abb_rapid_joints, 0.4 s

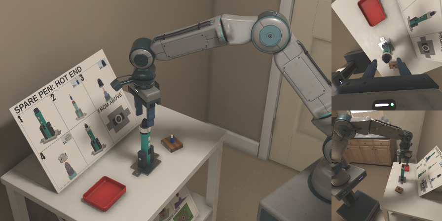R joints -18 38 25 77 -16 69 141, 554 323 199, 0 0 -100, 99 -13 0, 56. Torso joints 483. Camera -438 1085 1151, 61 -52 -60, -65 -76 0
MoveAbsJ [-17.8,37.6,25.1,76.9,-16.2,69.0,141.4], vmax, fine, tool0;
g_MoveTo 56.0;
Set_torso [482.9];

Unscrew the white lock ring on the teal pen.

MoveAbsJ [-18.2,39.4,24.0,79.8,-16.7,64.2,142.0], vmax, fine, tool0;
